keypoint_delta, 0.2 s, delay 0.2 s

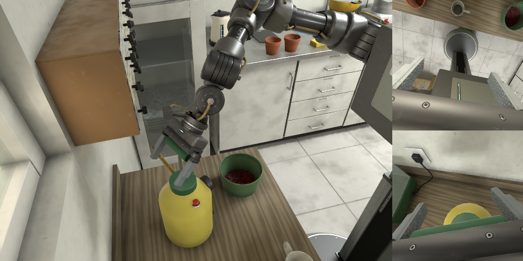R -109 540 492, -57 71 -42, -60 0 80, 110. L 367 265 402, 0 100 0, -22 0 98, 110. Camera 872, -4 65 76, 100 6 0

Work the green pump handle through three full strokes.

R500500500481501525518501476 L500500500
